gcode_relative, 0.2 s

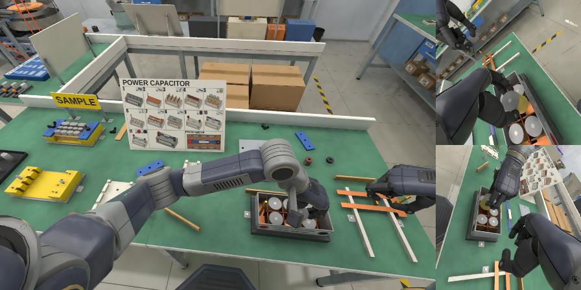R 332 -378 208, 0 0 -100, 41 91 0, 13, tips 17 27 106, 17 66 108, 6 44 74, -10 40 66, -22 40 59. L 317 -202 137, -1 1 -100, -1 100 1, 37, tips 15 -20 124, 24 -71 125, 7 -71 125, -10 -43 56, -22 -42 51. Base. Head 6 50. Camera 109 6 647, 64 7 -77, 11 -99 0

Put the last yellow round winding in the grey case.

T1 G91 G1 X0.0 Y0.0 Z0.0 A0.0 B0.0 C0.0 S12.8
T2 G91 G1 X0.0 Y-0.1 Z-1.0 A-0.2 B0.0 C-0.3 S21.8
